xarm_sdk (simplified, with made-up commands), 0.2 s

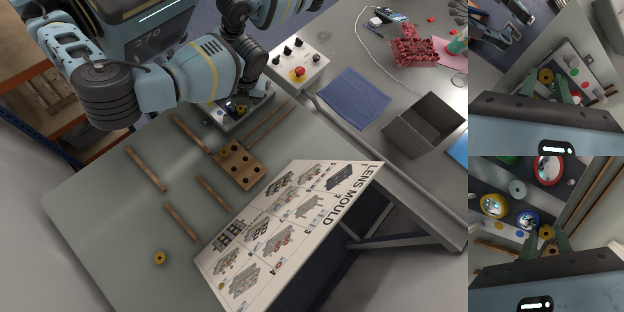R 455 18 84, 0 0 -100, 78 63 0, 34. L 313 108 83, 0 0 -100, 84 55 0, 34. Base. Camera 719 -326 712, -24 32 -92, 70 71 6
right.set_servo_cartesian([454.6, 18.4, 83.6, 180.0, 0.0, 129.0])
right.set_gripper_position(263)
left.set_servo_cartesian([312.8, 107.8, 83.1, 180.0, -0.2, 123.2])
left.set_gripper_position(265)
base.move(0.0, 0.0, 0.0)

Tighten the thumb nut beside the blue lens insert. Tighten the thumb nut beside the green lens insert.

right.set_servo_cartesian([454.7, 18.4, 83.2, 180.0, 0.2, 156.4])
right.set_gripper_position(317)
left.set_servo_cartesian([312.8, 107.8, 83.5, 180.0, -0.2, 150.2])
left.set_gripper_position(312)
base.move(0.0, 0.1, 0.0)
